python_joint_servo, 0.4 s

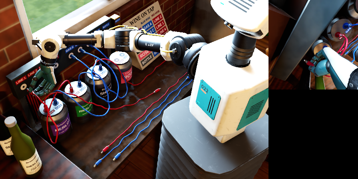R joints 15 66 60 -98 73 -46, 488 -569 292, 86 27 -43, -42 -10 -90, 8, tips 16 35 124, 20 60 127, 4 57 126, -12 52 123, -28 51 109. Torso joints 452. Base. Camera 564 379 1187, -36 -59 -72, -86 51 1
arm.servo_j([0.260, 1.144, 1.054, -1.711, 1.267, -0.801])
arm.gripper.move(0.008)
arm.move_thumb(0.016, 0.035, 0.124)
arm.move_index(0.020, 0.060, 0.127)
arm.move_middle(0.004, 0.057, 0.126)
arm.move_ring(-0.012, 0.052, 0.123)
arm.move_little(-0.028, 0.051, 0.109)
torso.move(0.452)
base.move(0.000, 0.000, 0.000)

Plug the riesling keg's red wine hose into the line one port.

arm.servo_j([0.261, 1.136, 1.040, -1.716, 1.250, -0.817])
arm.gripper.move(0.000)
arm.move_thumb(0.017, 0.056, 0.116)
arm.move_index(0.020, 0.044, 0.121)
arm.move_middle(0.005, 0.050, 0.123)
arm.move_ring(-0.012, 0.049, 0.122)
